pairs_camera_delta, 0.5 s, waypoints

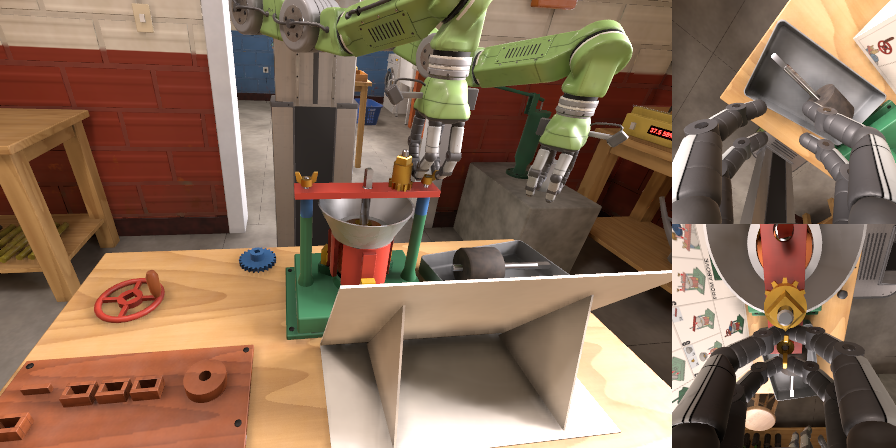R 158 -91 585, -5 86 50, -14 -50 85, 0, tips 19 -5 146, 18 10 146, -18 8 146, -18 -7 146. L 427 -71 700, -5 86 50, -67 35 -66, 33, tips 19 25 147, 18 -25 147, -18 -24 147, -18 25 146. Base. Camera 490, 5 -86 -50

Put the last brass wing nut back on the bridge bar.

R: position x=+0 y=+1 z=+1 grip=+4 thumb thumb_x=+0 thumb_y=-3 thumb_z=+0 index index_x=+0 index_y=+3 index_z=+0 middle middle_x=+0 middle_y=+3 middle_z=+0 ring ring_x=+0 ring_y=-4 ring_z=+0 | L: position x=+0 y=+0 z=+0 grip=+1 thumb thumb_x=+0 thumb_y=+0 thumb_z=+0 index index_x=+0 index_y=+0 index_z=+0 middle middle_x=+0 middle_y=+0 middle_z=+0 ring ring_x=+0 ring_y=-1 ring_z=+0 | base forward=+0 left=+0 turn_left=+0.0
